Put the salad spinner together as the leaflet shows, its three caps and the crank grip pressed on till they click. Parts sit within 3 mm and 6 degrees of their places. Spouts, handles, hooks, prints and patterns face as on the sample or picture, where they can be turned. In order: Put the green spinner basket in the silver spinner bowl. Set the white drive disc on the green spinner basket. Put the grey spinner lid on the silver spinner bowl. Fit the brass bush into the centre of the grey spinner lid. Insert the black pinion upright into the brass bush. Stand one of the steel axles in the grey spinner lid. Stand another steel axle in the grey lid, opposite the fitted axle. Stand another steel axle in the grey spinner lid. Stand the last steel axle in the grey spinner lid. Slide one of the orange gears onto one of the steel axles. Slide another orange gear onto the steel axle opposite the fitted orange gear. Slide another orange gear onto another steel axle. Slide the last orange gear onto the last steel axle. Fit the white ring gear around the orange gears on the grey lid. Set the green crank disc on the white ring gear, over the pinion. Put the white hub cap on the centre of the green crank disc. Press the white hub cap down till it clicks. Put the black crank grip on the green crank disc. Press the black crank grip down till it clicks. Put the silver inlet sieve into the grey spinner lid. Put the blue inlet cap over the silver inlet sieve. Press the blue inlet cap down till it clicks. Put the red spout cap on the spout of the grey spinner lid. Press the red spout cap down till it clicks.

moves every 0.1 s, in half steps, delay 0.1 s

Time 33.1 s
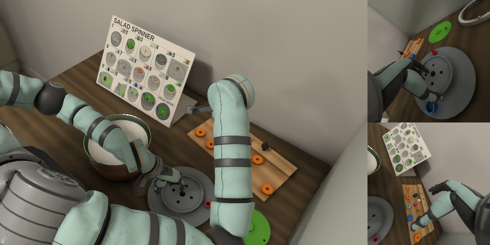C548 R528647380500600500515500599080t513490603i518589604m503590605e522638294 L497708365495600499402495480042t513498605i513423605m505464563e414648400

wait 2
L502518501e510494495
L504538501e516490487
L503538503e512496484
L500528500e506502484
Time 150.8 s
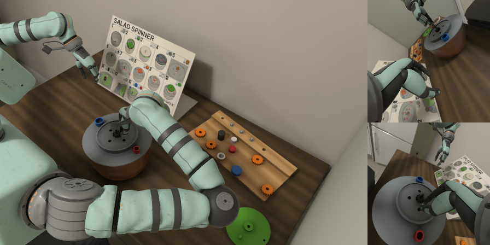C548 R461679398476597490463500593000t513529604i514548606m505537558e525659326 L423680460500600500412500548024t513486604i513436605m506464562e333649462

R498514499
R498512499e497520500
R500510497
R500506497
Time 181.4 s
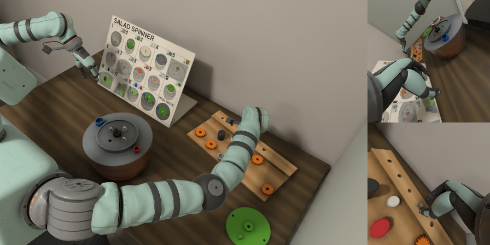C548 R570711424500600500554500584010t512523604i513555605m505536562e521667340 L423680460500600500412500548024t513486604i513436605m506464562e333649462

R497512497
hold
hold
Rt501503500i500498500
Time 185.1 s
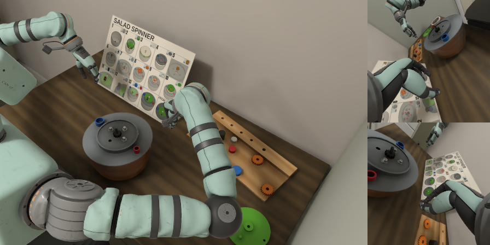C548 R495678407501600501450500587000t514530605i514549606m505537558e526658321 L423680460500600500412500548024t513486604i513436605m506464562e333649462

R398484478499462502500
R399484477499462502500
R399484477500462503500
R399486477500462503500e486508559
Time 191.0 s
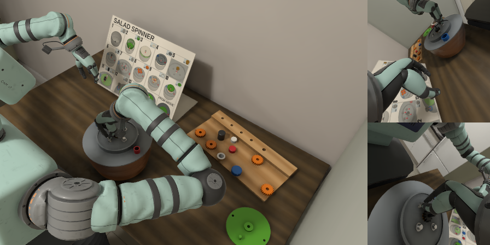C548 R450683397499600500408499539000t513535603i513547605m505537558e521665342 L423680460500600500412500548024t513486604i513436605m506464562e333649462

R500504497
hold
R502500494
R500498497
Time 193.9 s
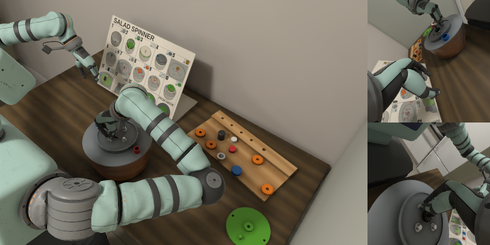C548 R449684398500600500408499539000t513534604i514547605m505537558e520665343 L423680460500600500412500548024t513486604i513436605m506464562e333649462

R500506497
hold
R501508496
hold
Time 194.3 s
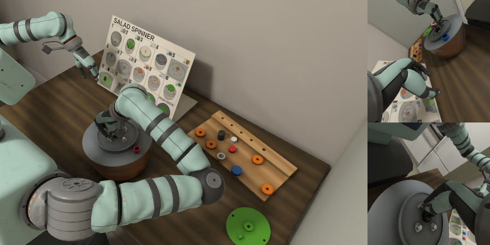C548 R449684398500600500408499539000t513534604i514547605m505537558e520665343 L423680460500600500412500548024t513486604i513436605m506464562e333649462

R503506497
R504504495
hold
R503504497
R501502498
hold
R503504497
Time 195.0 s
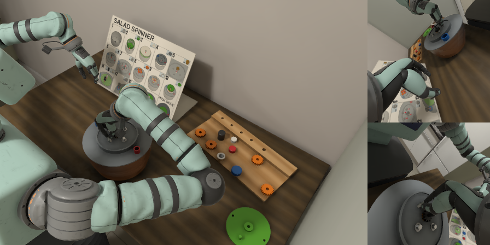C548 R449684398499600500408499539000t513534604i513547605m505537558e520665343 L423680460500600500412500548024t513486604i513436605m506464562e333649462

R505502494
R502500494
R500502497
hold
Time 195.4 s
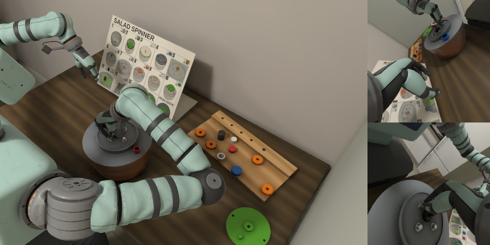C548 R449684398499600500408499539000t513535604i513548605m505537558e521665342 L423680460500600500412500548024t513486604i513436605m506464562e333649462

R501504496
hold
R503502497
R502500494
hold
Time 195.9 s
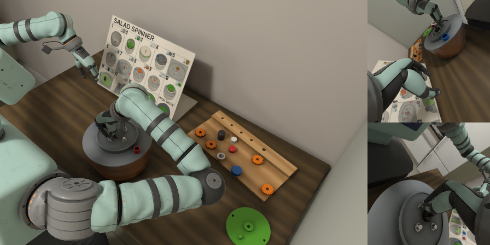C548 R449684398499600500408499539000t513534604i513547605m505537558e520665342 L423680460500600500412500548024t513486604i513436605m506464562e333649462

R501502496
R500504497
hold
R501504496
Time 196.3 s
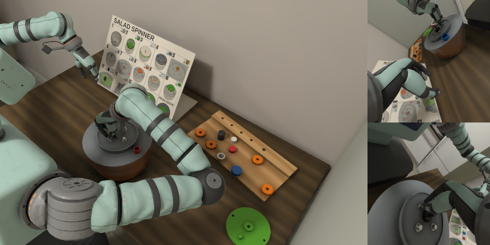C548 R449684397499600500408499539000t513534604i513547605m505537558e520665342 L423680460500600500412500548024t513486604i513436605m506464562e333649462

R502502494
hold
R501502496
R500502497
hold
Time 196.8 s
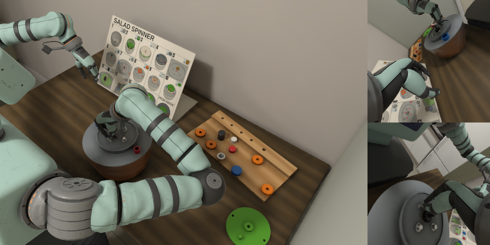C548 R449684397499600500408499539000t513534604i513547605m505537558e521665342 L423680460500600500412500548024t513486604i513436605m506464562e333649462

R501504496
hold
R501500493
R500500494
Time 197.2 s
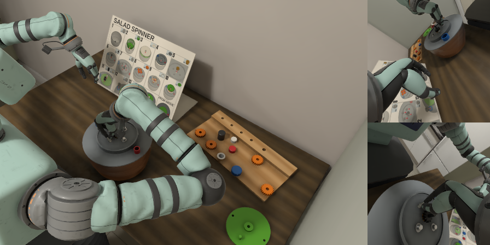C548 R449684397500600500408499539000t513534604i513547605m505537558e521665342 L423680460500600500412500548024t513486604i513436605m506464562e333649462

R500502497
hold
R500504497
hold
R500504494
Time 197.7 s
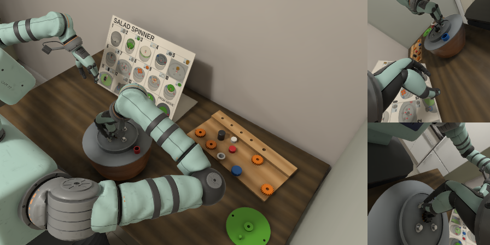C548 R449684397500600500408499539000t513534604i513547605m505537558e520665342 L423680460500600500412500548024t513486604i513436605m506464562e333649462

R500502494
R499502492
R501500490
R500498494
hold
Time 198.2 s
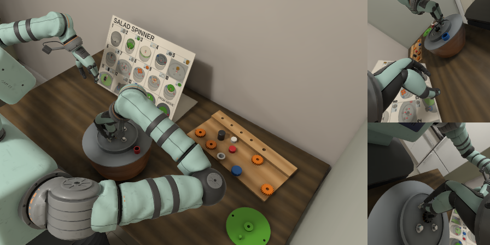C548 R449684397500600500408499539000t512534604i513547605m505537558e521665342 L423680460500600500412500548024t513486604i513436605m506464562e333649462

R500502497
hold
R500504497
hold
hold
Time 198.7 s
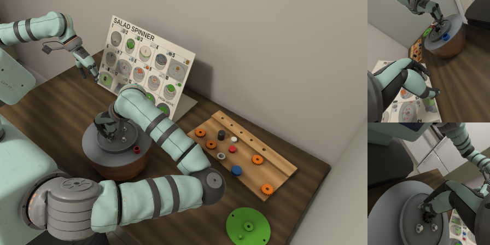C548 R449684397500600500408499539000t513534604i513547605m505537558e521665342 L423680460500600500412500548024t513486604i513436605m506464562e333649462

R500502497
R498500499
R500498500
R502498501
R498498499t500502499
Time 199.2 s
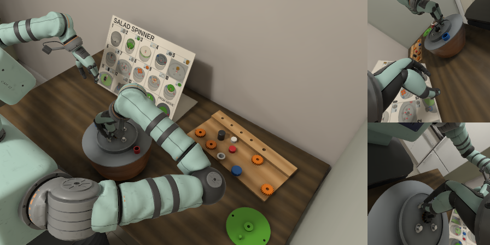C548 R449684397500600500408500539000t513534604i514546605m505537558e520665343 L423680460500600500412500548024t513486604i513436605m506464562e333649462

R500496497
R502496501t500503499
R502500501t500502500
hold
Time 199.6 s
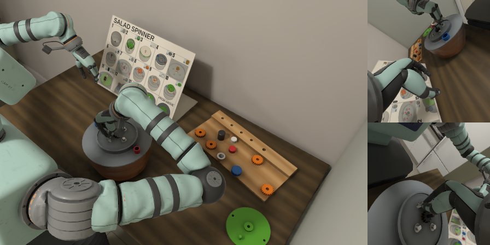C548 R449683398500600500408500539000t513535603i514545605m505537558e520664343 L423680460500600500412500548024t513486604i513436605m506464562e333649462

R500502497
Ri500498500
R501504496
R501502496
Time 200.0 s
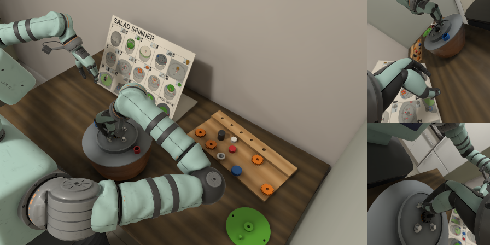C548 R449684398500600500408499539000t513535604i514544605m505537558e520665343 L423680460500600500412500548024t513486604i513436605m506464562e333649462

R503498497
R504500498
hold
R504498498
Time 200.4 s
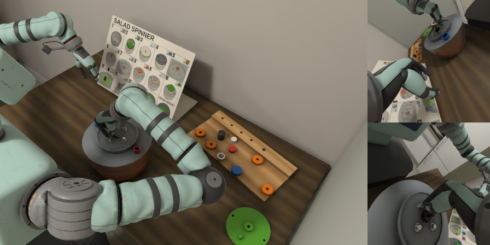C548 R449683398499600500408499539000t513536604i514545605m505537558e521664343 L423680460500600500412500548024t513486604i513436605m506464562e333649462

R505498497
R504498495
R504496495
R500498497
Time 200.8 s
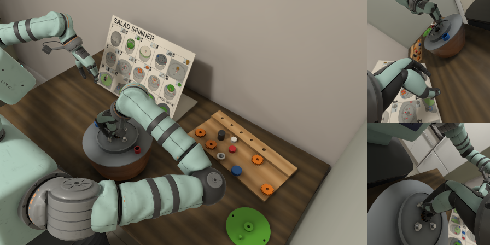C548 R450683398499600500408499539000t513535604i514546606m505537558e521664342 L423680460500600500412500548024t513486604i513436605m506464562e333649462

hold
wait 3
R500496497
R500490497497494497500t500500499i500498499
R498484499491486495500t500496500i500502499m500500502
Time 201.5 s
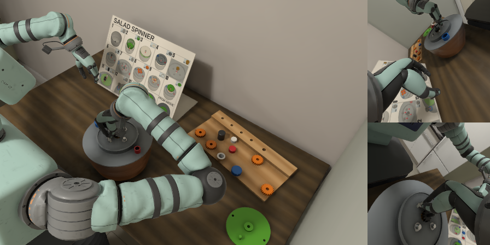C548 R450683398500600500408499539000t513535604i514545606m505537558e521664343 L423680460500600500412500548024t513486604i513436605m506464562e333649462

R496484502488480492500t500492501i499507500m500500504
R496490502486476488500t500492501i499508500m500500502
R496494499485476487500m500500502
R496494499486476485500m500500502
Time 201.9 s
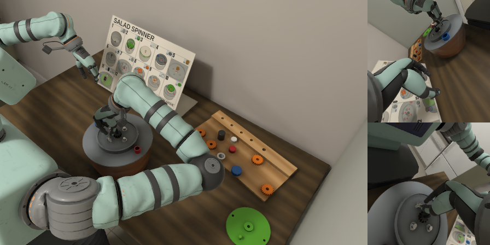C548 R450681398506599492404508525002t513529604i513550605m505537561e519658350 L423680460500600500412500548024t513486604i513436605m506464562e333649462

R496494499487474484500
R496496499487474484500
R496496499489474485500
R497494497489474485500
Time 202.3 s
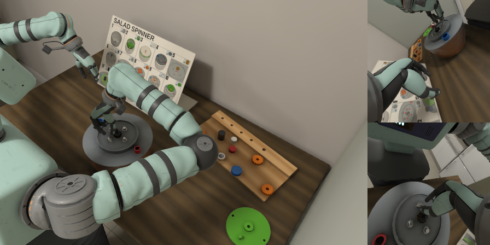C548 R449680398518597485402520507006t513526605i513553605m505537562e515650359 L423680460500600500412500548024t513486604i513436605m506464562e333649462

R495494496490474484500
R495496496492474482500
R497496497493474481500
R495496496494476482500
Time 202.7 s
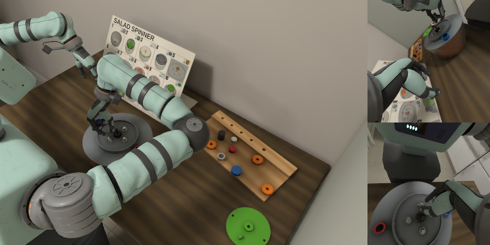C548 R449680398536592482407533483006t513526605i513553605m505537563e510643367 L423680460500600500412500548024t513486604i513436605m506464562e333649462

R497496497496486489500
hold
hold
hold
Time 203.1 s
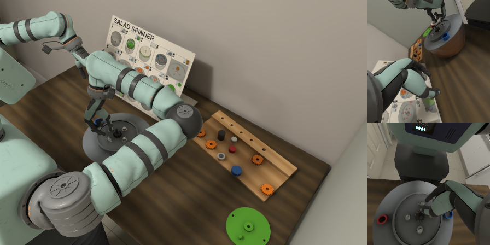C548 R449679398546588484413540471006t513526605i513553605m505537563e506639371 L423680460500600500412500548024t513486604i513436605m506464562e333649462

hold
hold
hold
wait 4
R497512495
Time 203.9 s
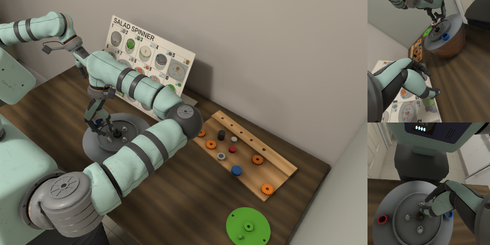C548 R449679398545588484413540472006t513526605i513553605m505537563e506639371 L423680460500600500412500548024t513486604i513436605m506464562e333649462

R495524493498500499500
R497524495497502497500
R498518496e497522503
R498508496
